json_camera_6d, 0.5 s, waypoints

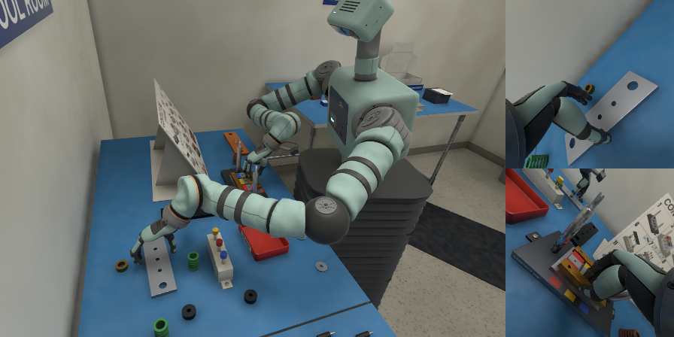R 4 27 1018, -11 85 52, -93 10 -35, 8, tips 13 29 103, 17 49 105, 4 49 105. L -236 209 744, -7 84 53, 92 -15 37, 66, tips 13 0 105, 18 -79 106, 3 -79 105. Base. Camera 619, 7 -84 -53
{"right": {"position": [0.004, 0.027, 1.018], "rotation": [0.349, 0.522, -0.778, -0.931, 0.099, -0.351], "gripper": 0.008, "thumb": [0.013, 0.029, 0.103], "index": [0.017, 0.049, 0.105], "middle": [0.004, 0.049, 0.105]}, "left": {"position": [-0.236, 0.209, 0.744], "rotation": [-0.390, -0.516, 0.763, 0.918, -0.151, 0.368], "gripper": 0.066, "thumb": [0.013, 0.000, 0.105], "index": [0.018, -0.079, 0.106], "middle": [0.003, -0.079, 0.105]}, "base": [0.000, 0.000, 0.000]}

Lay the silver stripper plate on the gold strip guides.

{"right": {"position": [0.004, 0.027, 1.018], "rotation": [0.349, 0.522, -0.778, -0.931, 0.099, -0.352], "gripper": 0.000, "thumb": [0.018, 0.063, 0.084], "index": [0.016, 0.024, 0.092], "middle": [0.004, 0.035, 0.099]}, "left": {"position": [-0.237, 0.223, 0.754], "rotation": [-0.388, -0.516, 0.763, 0.918, -0.150, 0.366], "gripper": 0.067, "thumb": [0.013, 0.000, 0.105], "index": [0.018, -0.079, 0.106], "middle": [0.003, -0.079, 0.105]}, "base": [0.000, 0.000, 0.000]}
